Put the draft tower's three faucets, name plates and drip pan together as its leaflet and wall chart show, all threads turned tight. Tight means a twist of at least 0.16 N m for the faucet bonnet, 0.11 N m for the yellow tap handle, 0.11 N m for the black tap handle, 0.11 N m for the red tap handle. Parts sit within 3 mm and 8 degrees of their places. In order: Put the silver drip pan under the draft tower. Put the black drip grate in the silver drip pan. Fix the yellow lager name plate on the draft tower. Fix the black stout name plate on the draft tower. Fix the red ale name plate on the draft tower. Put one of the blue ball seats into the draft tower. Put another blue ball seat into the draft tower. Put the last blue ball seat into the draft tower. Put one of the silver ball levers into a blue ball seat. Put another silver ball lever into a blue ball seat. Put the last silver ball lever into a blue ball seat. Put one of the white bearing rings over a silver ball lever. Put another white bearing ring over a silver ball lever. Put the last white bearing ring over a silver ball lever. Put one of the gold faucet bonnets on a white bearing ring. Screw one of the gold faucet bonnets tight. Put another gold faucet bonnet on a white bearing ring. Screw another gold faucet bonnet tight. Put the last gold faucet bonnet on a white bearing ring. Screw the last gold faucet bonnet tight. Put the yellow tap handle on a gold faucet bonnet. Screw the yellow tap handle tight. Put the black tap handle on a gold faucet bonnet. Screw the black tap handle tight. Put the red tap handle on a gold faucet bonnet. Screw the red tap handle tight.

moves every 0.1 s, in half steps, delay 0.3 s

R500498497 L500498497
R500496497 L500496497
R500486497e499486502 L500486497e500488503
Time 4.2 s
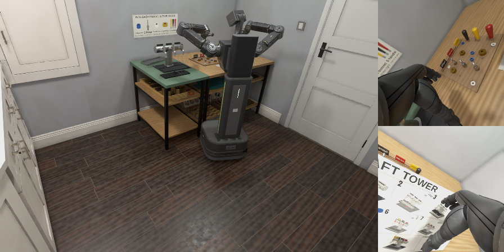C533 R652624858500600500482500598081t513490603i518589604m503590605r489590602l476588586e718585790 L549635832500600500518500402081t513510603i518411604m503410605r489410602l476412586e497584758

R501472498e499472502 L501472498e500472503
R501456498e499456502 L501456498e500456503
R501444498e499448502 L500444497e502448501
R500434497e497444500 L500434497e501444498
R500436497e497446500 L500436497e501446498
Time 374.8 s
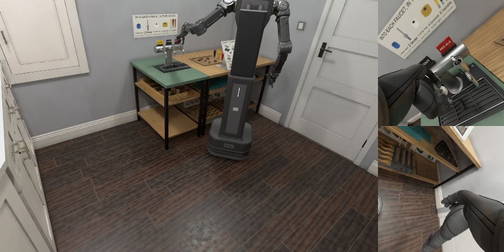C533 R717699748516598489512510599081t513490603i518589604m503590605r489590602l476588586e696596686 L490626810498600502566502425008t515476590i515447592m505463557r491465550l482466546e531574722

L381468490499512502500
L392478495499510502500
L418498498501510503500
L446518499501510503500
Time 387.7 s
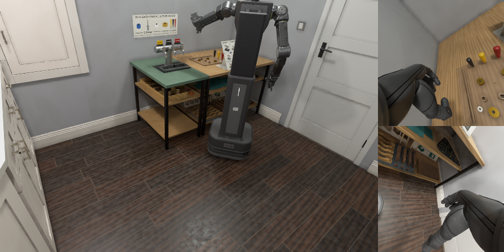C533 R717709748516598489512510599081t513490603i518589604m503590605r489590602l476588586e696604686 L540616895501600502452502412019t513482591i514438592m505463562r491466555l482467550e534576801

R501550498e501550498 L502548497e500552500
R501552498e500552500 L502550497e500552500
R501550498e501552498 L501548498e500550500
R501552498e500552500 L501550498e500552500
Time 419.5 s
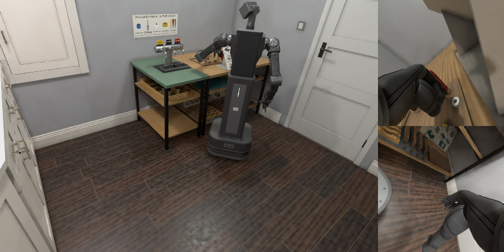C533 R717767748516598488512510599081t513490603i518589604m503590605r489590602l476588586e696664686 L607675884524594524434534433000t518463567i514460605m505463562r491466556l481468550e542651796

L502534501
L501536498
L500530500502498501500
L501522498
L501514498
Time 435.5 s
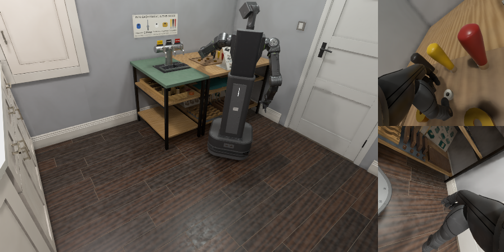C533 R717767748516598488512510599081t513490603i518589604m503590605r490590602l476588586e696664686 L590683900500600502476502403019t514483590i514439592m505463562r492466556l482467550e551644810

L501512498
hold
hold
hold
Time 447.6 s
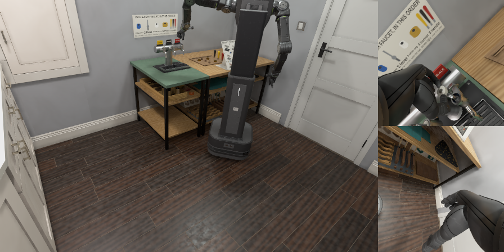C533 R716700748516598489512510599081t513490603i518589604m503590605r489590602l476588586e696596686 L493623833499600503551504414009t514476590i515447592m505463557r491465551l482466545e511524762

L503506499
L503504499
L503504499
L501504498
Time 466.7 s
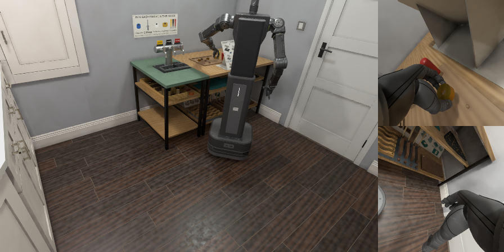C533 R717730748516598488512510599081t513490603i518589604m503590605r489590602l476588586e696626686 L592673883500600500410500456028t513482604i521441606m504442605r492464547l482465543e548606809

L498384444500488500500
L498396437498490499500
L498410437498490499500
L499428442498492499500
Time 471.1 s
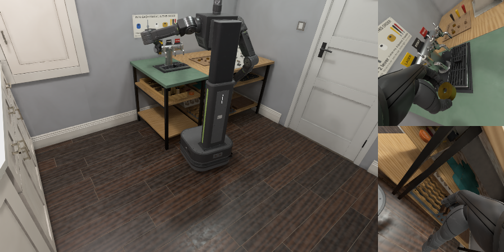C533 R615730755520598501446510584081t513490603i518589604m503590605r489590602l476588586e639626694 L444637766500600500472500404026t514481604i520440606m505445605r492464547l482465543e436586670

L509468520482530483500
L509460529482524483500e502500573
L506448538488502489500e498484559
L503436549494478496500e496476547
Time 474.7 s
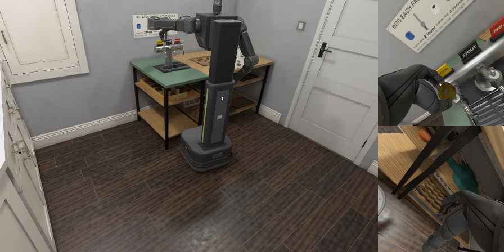C533 R615730755520598501446510584081t513490603i518589604m503590605r489590602l476588586e639626694 L452620803501600500568499427027t513482604i521440606m506444605r492464547l482465543e441570715

L501532496498462501500t503474492i498520494e522486535
L501532497500462500500m500506498e525490538
L501532496500470500500e521492531
L501534497498482501500e516496522
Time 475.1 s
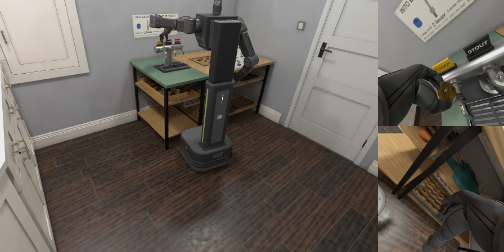C533 R615730755520598501446510584081t513490603i518589604m503590605r489590602l476588586e639626694 L452625803500600500584500446027t513482604i520440606m505444605r492464547l482465543e445566721

L499528498e513494513
Lt504484495i497515495m499509497e504500507
Lt502495499i498510497m499506498
L501504497500500500500t503492498i498511497
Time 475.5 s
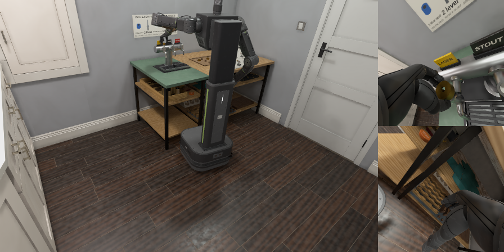C533 R615730755520598501446510584081t513490603i518589604m503590605r489590602l476588586e639626694 L452628803500600500592500460013t512473603i520448604m505447604r492464547l482465543e447564724

Lt504489496i498512495m500503499
Lt504487495
Lt504484494i498514494m500505499
hold
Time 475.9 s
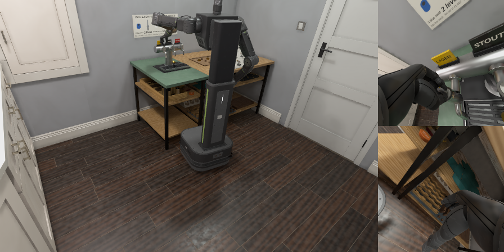C533 R615730755520598501446510584081t513490603i518589604m503590605r489590602l476588586e639626694 L452630803500600500592500461000t512467602i519453603m504455601r492464547l482465543e448564725

Lt505484494i498516494m500504499
Lt505484493i497517493
hold
L499504496t505483493i498518492m500503499
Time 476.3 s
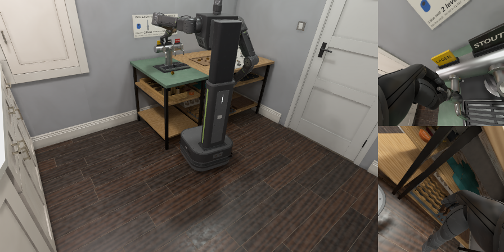C533 R615730755520598501446510584081t513490603i518589604m503590605r489590602l476588586e639626694 L452630803500600500592500461000t512466602i519453604m505459601r492464547l482465543e448564725

L499504496500508500500t505482492i496517492m500504498e496496495
L497502497500522500500t504482492i497508497e492484488
L497502499500534500500
L496502499500542500500
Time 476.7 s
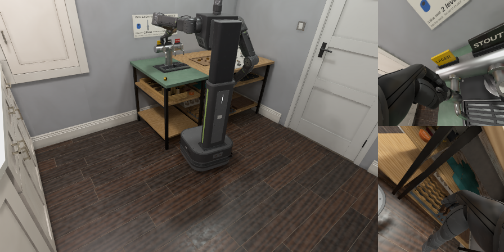C533 R615730755520598501446510584081t513490603i518589604m503590605r489590602l476588586e639626694 L452630803500600500592500461000t512465601i519460603m505460601r492464547l482465543e448564725

L496502499500544500500
L494502502500546500500t504483492i499508497m500506498
L494502502500562500500
L496502501499590498500t504482492e471496450
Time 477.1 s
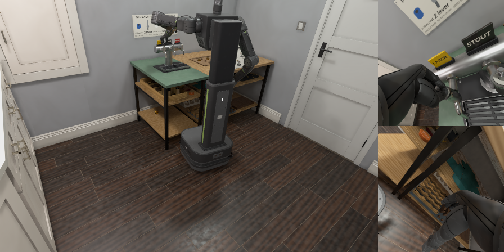C533 R615730755520598501446510584081t513490603i518589604m503590605r490590602l476588586e639626694 L453630803500600500585500447000t511463601i518461603m505459602r492464547l482465543e446562723

L499502503501612497500t503481491m499506497
L501502502501622497500
L501502502502622499500t502480490m498506497
L499502503502616499500i495508496
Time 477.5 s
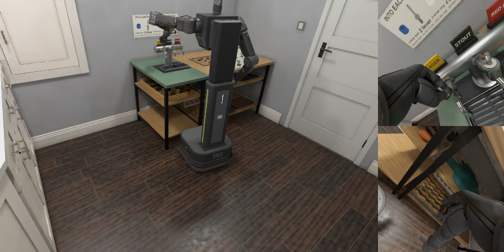C533 R615730755520598501446510584081t513490603i518589604m503590605r489590602l476588586e639626694 L452630802500600499561499421000t513463602i521462604m506461602r492464547l482465543e442562717

L499502504504612499500
L501502504504616499500i495510495
L501504504503624497500t502480491
L503504503505602496500t501480490i497512494m500501500
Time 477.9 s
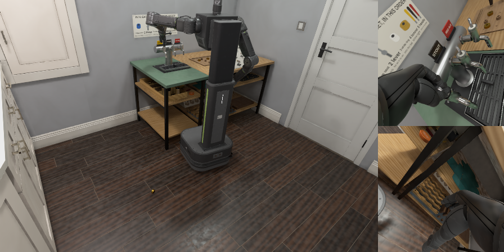C533 R615730755520598501446510584081t513490603i518589604m503590605r489590602l476588586e639626694 L452630802500600497497497400000t514463602i522460604m506462601r492464547l482465543e439562711

L500502506507564496500
L502502506i498514494
Lt502479490
Li494511495
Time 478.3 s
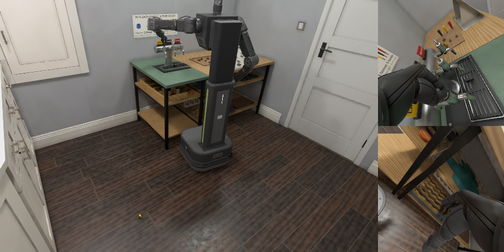C533 R615730755520598502446510584081t513490603i518589604m503590605r489590602l476588586e639626694 L452630802499600498436498423000t513462602i517458605m503470596r492464547l482465543e442572715

Lt502479489i494512494m501499502
hold
Lt502479489m500500502
hold
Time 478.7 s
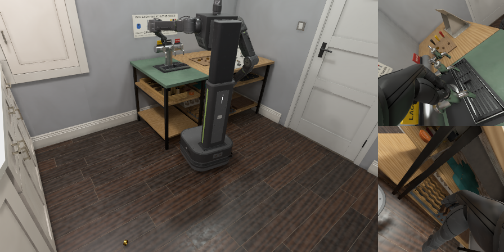C533 R615730755520598501446510584081t513490603i518589604m503590605r489590602l476588586e639626694 L451630802501600500427500431000t514462603i522461605m504469597r492464547l482465543e443574717

hold
hold
hold
hold
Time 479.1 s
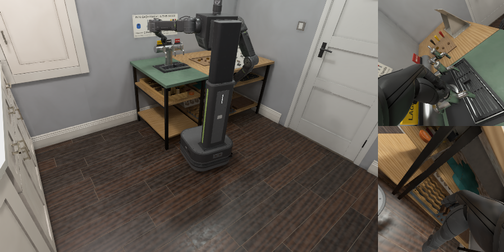C533 R615730755520598502446510584081t513490603i518589604m503590605r489590602l476588586e639626694 L452630802501600500427500431000t513461603i520460605m504470598r492464547l482465543e443574717

hold
hold
hold
hold
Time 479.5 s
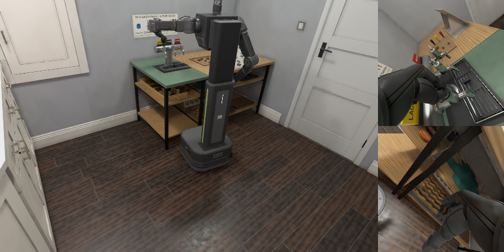C533 R615730755520598501446510584081t513490603i518589604m503590605r489590602l476588586e639626694 L452630802501600500427500431000t513462603i520460605m504471598r492464547l482465543e443574717

hold
hold
hold
hold
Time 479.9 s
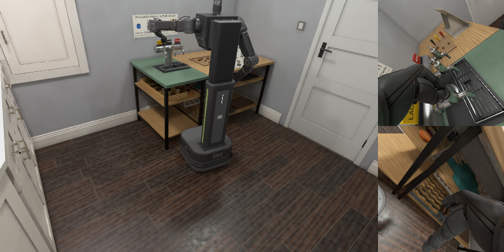C533 R615730755520598501446510584081t513490603i518589604m503590605r489590602l476588586e639626694 L451630802501600500428500431000t513462603i520460605m504471598r492464547l482465543e443574717

hold
hold
hold
hold
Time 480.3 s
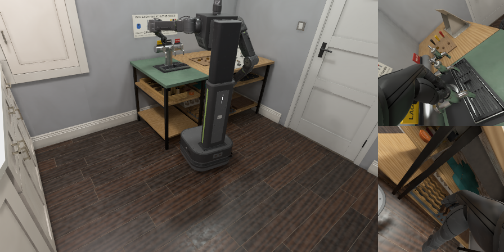C533 R615730755520598501446510584081t513490603i518589604m503590605r489590602l476588586e639626694 L451630802501600500428500431000t513462603i520459605m504471598r492464547l482465543e443574717

hold
hold
Lt503479489m500497501
Lt501491495i499504498m501489504r500501501l500500501
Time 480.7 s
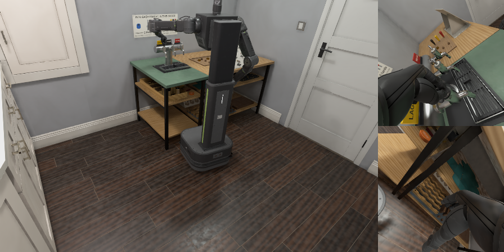C533 R615730755520598501446510584081t513490603i518589604m503590605r489590602l476588586e639626694 L451630802501600500428500431000t513462603i520459605m504471598r492464547l482465543e443574717

Lt500511501i502488501m502475507r500501503l500501502
Lt499524502i500476501m503469508r500501505l500501504
L509504503t499525502i499475500m502468508r500501505
Li498480499m500475503r500501503
Li499492499m499486500l500500501
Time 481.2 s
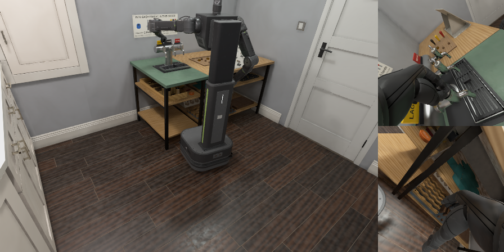C533 R615730755520598501446510584081t513490603i518589604m503590605r489590602l476588586e639626694 L451630803501600500427501431004t514470604i521452605m505455602r492465550l481466545e443574717

Li500499500m499496500r500500503l501501503
Lm500502500
hold
Ll500500501
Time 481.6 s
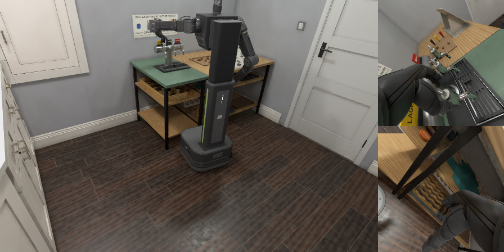C533 R615730755520598501446510584081t513490603i518589604m503590605r489590602l476588586e639626694 L452631803500600500427500431042t513486604i519433605m505431605r492466553l481466547e443574717

hold
hold
hold
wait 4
L502494499e501490502
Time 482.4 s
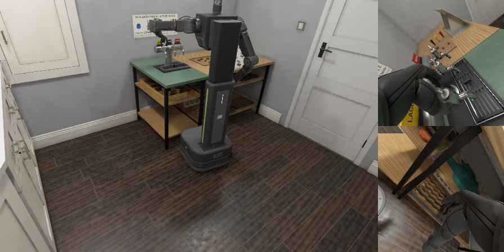C533 R615730755520598501446510584081t513490603i518589604m503590605r489590602l476588586e639626694 L452631803500600500427500431041t513487604i520434605m505434605r492466555l482467550e443574717

L502482499
L502468499
L501448497
L501436497
L501432497
L501440497498500501500
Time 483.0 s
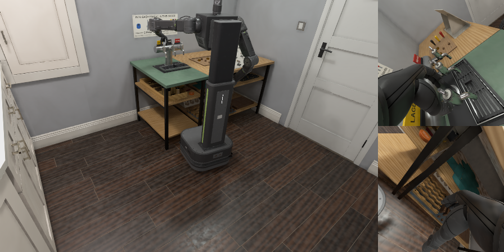C533 R615730755520598501446510584081t513490603i518589604m503590605r489590602l476588586e639626694 L452628803500600500427500431041t513487604i520434605m505434605r492466555l482467550e443572717

L501460497
hold
hold
hold
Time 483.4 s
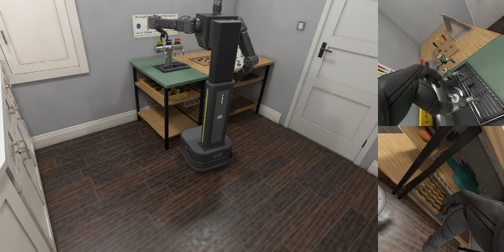C533 R615730755520598501446510584081t513490603i518589604m503590605r489590602l476588586e639626694 L452617803500600500427500431041t513487604i520434605m505434605r492466555l482467550e442567716

hold
E510496
E535487
E569475
E599464
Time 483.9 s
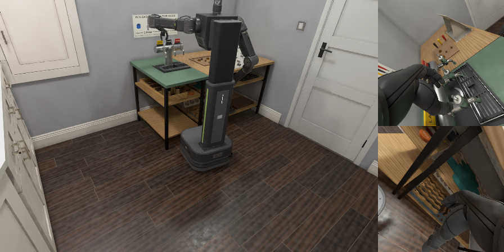C533 R615730755520598501446510584081t513490603i518589604m503590605r489590602l476588586e639626694 L452616803500600499427500431041t513487604i520434605m505434605r492466555l482467550e442566716

E615459
E612460
E590468
E555480
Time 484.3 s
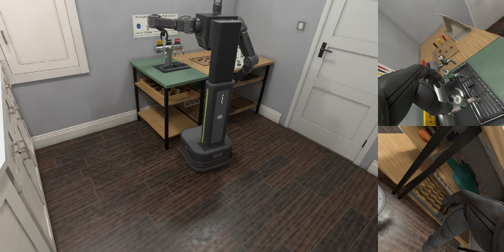C533 R615730755520598501446510584081t513490603i518589604m503590605r489590602l476588586e639626694 L452616803500600499427500432041t513487604i520434605m505434605r492466555l482467550e442566716

hold
hold
hold
hold
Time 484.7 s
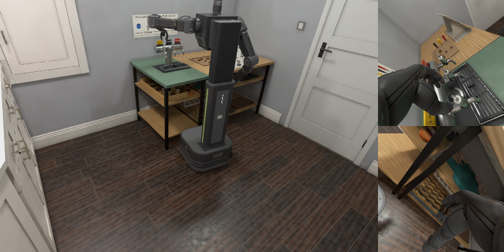C533 R615730755520598501446510584081t513490603i518589604m503590605r489590602l476588586e639626694 L452616803500600499427500431041t513487604i520434605m505434605r492466555l482467550e442566716

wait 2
B499500501
B492501505
B480501513
B466502521
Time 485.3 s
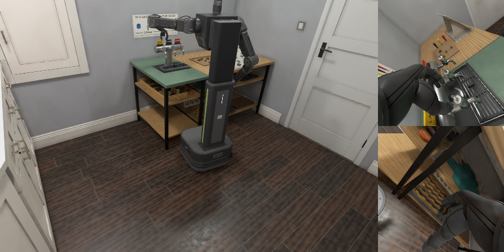C533 R615730755520598501446510584081t513490603i518589604m503590605r489590602l476588586e639626694 L452616803500600499427500432041t513487604i520434605m505434605r492466555l482467550e442566716

B455502528
B446503534
B440503538
B437502540
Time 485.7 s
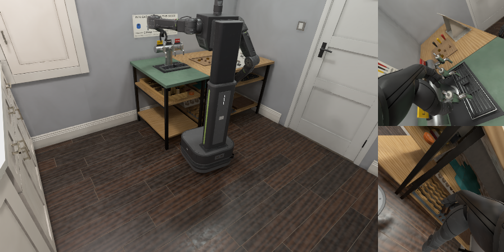C533 R615730750520598502443510582081t513490603i518589604m503590605r489590602l476588586e642626689 L451616793500600499430499429041t513487604i520434605m505434605r492466555l482467550e444566704

B438502539
B442502537
B449502533
B459502527
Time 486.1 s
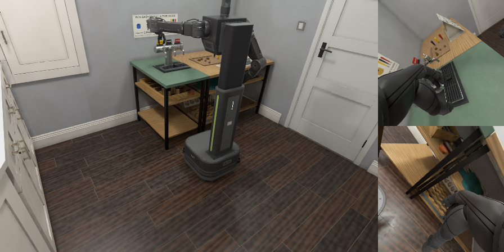C533 R618730732519598504434510575081t513490603i518589604m503590605r489590602l476588586e651626674 L450616755500600500438500422041t513487604i520434605m505434605r492466555l482467550e453566668

B471502519
B484501510
B495502505
B498506510
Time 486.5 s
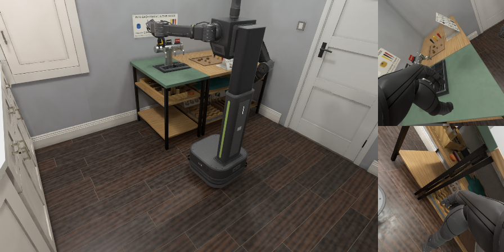C533 R623730716519598506427509568081t513490603i518589604m503590605r490590602l476588586e661626663 L454615723500600500446500416041t513487604i520434605m505434605r492466555l482467550e465566637

B495512522
B491519535
B488525546
B486530555
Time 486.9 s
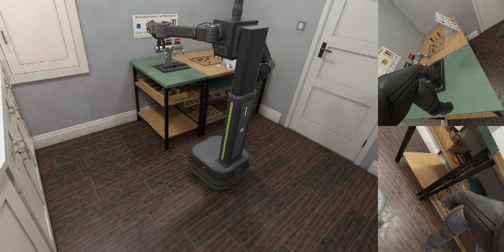C533 R622730714518598506425510566081t513490603i518589604m503590605r489590602l476588586e662626661 L453616716500600499448499414041t513487604i520434605m505434605r492466555l482467550e466566629

B483534563
B481537570
B480539575
B479540577
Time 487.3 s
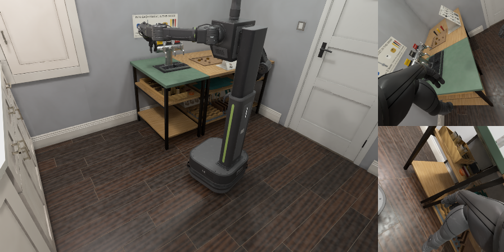C533 R607730706518598509417510555081t513490603i518589604m503590605r489590602l476588586e653626659 L439615686500600499460500408040t513487604i520434605m505434605r492466555l482467550e464566602

B478541578
B479541577
B480539574
B481537569
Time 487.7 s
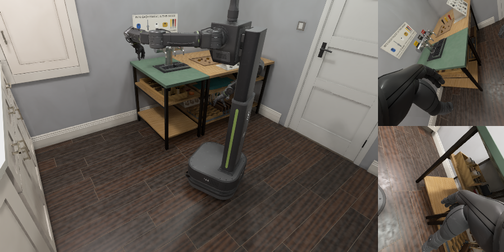C533 R582730688515598513406510533081t513490603i518589604m503590605r489590602l476588586e637626652 L424616626501600500484500401040t513487604i520434605m505434605r492466555l482467550e470566545

B483533562
B486529554
B489523544
B492518533
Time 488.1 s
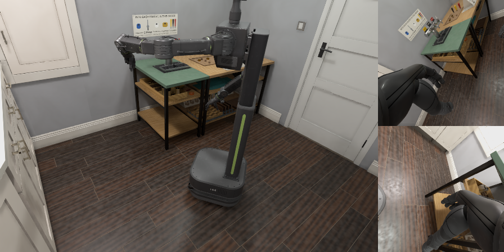C533 R566730669512598516402510515081t513490603i518589604m503590605r489590602l476588586e628626646 L423616578501600500503500400040t513487604i520434605m505434605r492466555l482467550e481566513

B495511521
B498505510
hold
hold
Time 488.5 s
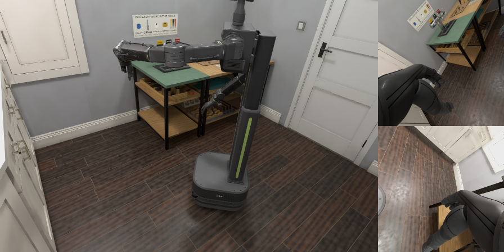C533 R557730654510598517400510501081t513490603i518589604m503590605r490590602l476588586e622626640 L428616544501600500517500401040t513487604i520434605m505434605r492466555l482467550e494566489

hold
hold
R502498500
R494490511503502504500
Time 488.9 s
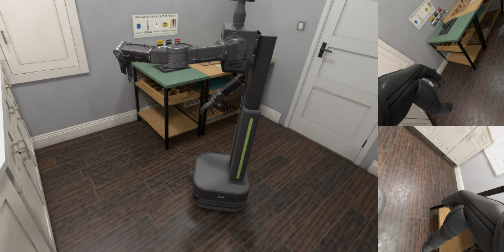C533 R556730653510598517400510499081t513490603i518589604m503590605r489590602l476588586e621626640 L428616541501600500519500402040t513487604i520434605m505434605r492466555l482467550e496566486

R477462546508506511500
R452416593517512523500
R432358646528516537500
R423296687542518547500
